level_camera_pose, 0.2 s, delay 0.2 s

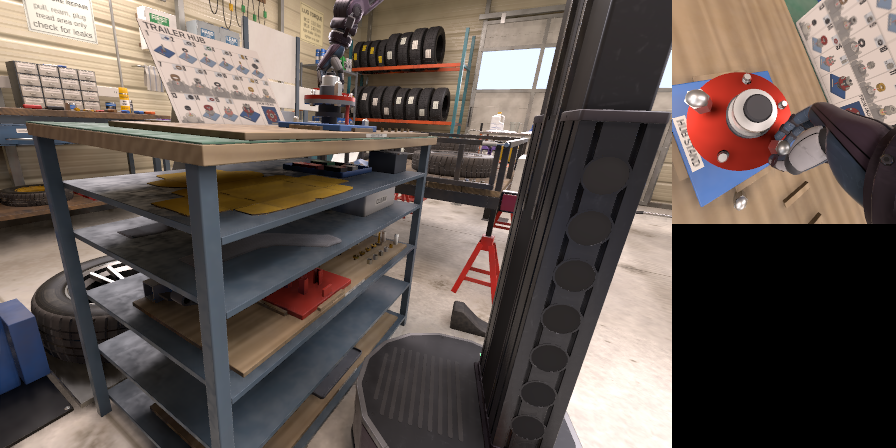R -6 -91 984, 38 93 -2, -92 38 6, 19, tips 13 24 105, 20 55 105, 5 56 105, -9 34 56, -18 33 50. Base. Camera 891, 2 30 95, 100 -5 0
R498477496538593498408538506019t500500500i500500500m500500500r500500500l500500500 B500500500

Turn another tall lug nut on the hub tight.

R498477496535593488413538531001t501515495i499493498m500495498r500500497l500500498
